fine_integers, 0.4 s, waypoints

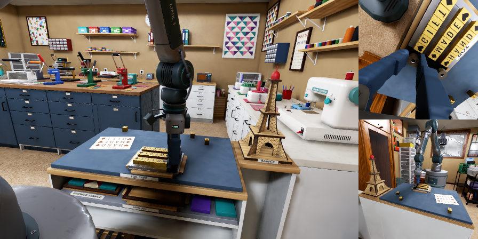R 476 -57 63, 6 3 -100, 88 46 7, 22. Base. Camera 11 -259 340, 89 35 -30, 38 -92 3
47619,-5657,6345,16068,26567,889,2186,0,0,0

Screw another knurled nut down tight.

47669,-6592,6321,25900,16645,659,2,4,9,1
